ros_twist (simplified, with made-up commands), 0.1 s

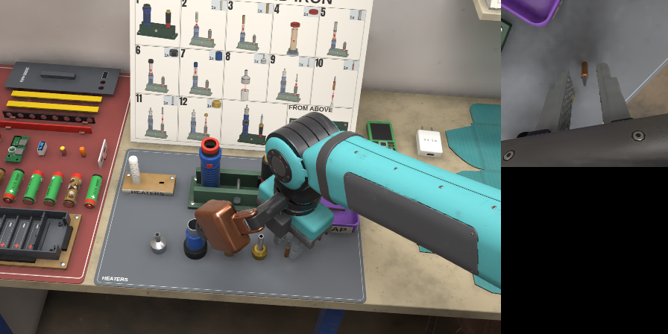R 619 0 38, 0 0 -100, -99 -12 0, 25. Camera 291 373 814, 49 -42 -77, -60 -80 5

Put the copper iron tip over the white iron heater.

twist: {linear: {x: 0.001, y: 0.003, z: -0.026}, angular: {x: 0.00, y: 0.00, z: 0.00}}
gripper: {position: 0.025}
